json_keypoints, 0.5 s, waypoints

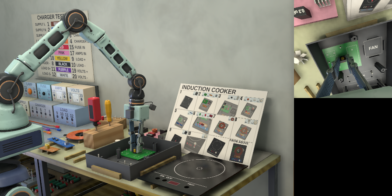R 469 -212 35, -12 0 -99, 0 -100 0, 25. Base. Camera -722 -1424 613, 71 67 -21, 68 -73 -7
{"arm": {"points": [483.1, -212.1, 154.3, 468.5, -190.0, 35.1, 468.6, -234.9, 35.2]}, "base": [0.0, 0.0, 0.000]}

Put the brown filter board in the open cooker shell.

{"arm": {"points": [482.3, -210.8, 166.7, 467.9, -186.5, 47.5, 467.9, -236.0, 47.7]}, "base": [0.0, -0.1, 0.000]}
